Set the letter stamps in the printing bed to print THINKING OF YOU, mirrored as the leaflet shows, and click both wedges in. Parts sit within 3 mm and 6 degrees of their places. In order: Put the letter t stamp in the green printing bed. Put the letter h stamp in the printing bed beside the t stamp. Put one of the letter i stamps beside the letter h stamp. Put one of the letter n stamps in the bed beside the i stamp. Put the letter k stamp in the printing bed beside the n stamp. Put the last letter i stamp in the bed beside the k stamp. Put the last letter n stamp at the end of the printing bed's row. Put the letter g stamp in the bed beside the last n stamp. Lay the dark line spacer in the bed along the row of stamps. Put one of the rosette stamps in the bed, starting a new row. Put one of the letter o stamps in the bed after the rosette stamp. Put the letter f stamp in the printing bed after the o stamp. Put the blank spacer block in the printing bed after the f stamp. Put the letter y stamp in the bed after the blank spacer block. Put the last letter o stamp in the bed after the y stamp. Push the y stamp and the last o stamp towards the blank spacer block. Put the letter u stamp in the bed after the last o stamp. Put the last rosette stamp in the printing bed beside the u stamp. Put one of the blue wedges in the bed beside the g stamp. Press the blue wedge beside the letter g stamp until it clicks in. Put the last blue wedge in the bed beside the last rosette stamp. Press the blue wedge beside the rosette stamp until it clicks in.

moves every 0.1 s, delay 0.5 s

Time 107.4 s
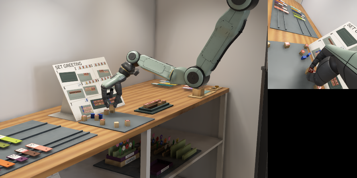C511 R473621762499600500402499482005t520538648i521573650m508552582r487549573e575579728

R524496517500529500500
R524497517501529499500
R525497517501529499500
R525498517501529499500
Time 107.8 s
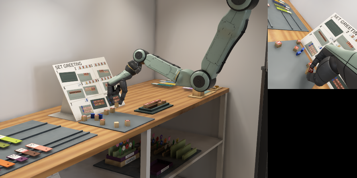C511 R481619767500600500401500513005t520538648i521573650m508552578r487550570e581583725

R524499516500529499500
R524500516500529499500
R524500517501529499500
R524501517501529499500
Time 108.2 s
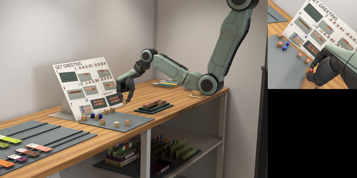C511 R493617774499600500416500555006t520538648i521573650m509553578r487551570e589586720

R525502517500529499500
R525503517500529499500
R524503517501529498500
R524504517501528498500
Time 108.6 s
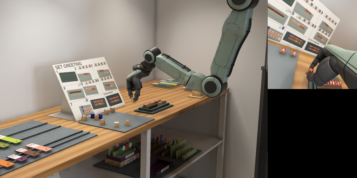C511 R504616782499600499448500586006t520538648i521573650m509553578r487551570e593588717

R524505517500529499500
R524506516500529499500
R523506516500528499500
R522506515500526499500
